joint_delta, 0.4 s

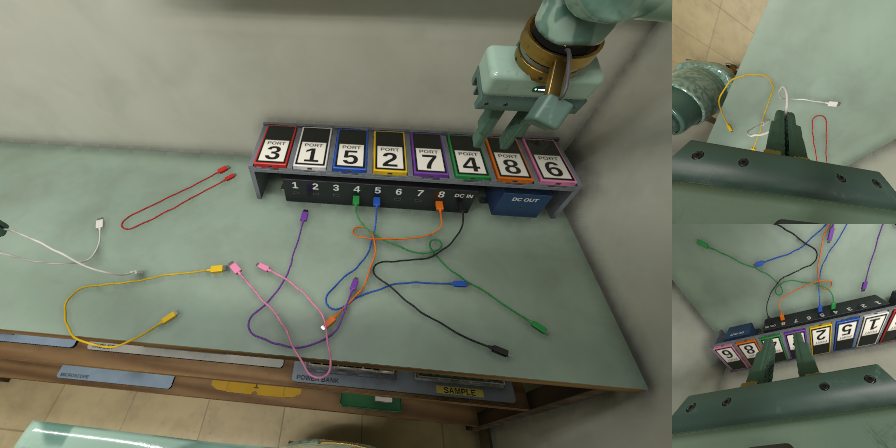R joints 115 40 -100 104 122 -98 93, 504 -172 1154, 26 1 -97, -1 100 0, 26. L joints 88 86 -93 76 128 -94 -52, 386 605 1004, 5 -12 -99, 93 37 0, 2. Torso joints 387. Base. Head 6 52. Camera 125 8 1417, 62 6 -78, 10 -100 0

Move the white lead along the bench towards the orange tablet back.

R500500500500500500500500 L377459461337542653276498 B500500500 E501500
